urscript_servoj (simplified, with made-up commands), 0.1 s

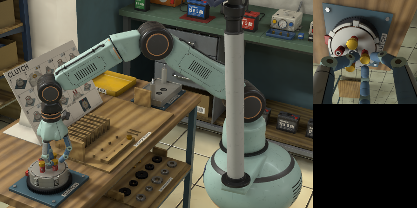R joints -41 43 71 -5 61 -115, 461 401 115, 0 0 -100, -93 38 0, 25, tips 0 -20 147, 18 10 147, -18 10 146. Torso joints 293. Base. Camera -476 1502 1049, 41 -79 -46, -88 -47 3
servoj([-0.7089, 0.7539, 1.2372, -0.0868, 1.0621, -2.0077])
rq_move(210)
set_thumb([0.000, -0.020, 0.147])
set_index([0.018, 0.010, 0.147])
set_middle([-0.018, 0.010, 0.146])
set_torso([0.293])
set_base([0.000, 0.000, 0.0000])

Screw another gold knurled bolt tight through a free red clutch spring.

servoj([-0.7119, 0.7552, 1.2385, -0.0963, 1.0592, -2.5232])
rq_move(209)
set_thumb([0.000, -0.021, 0.147])
set_index([0.018, 0.011, 0.147])
set_base([0.000, 0.000, 0.0001])
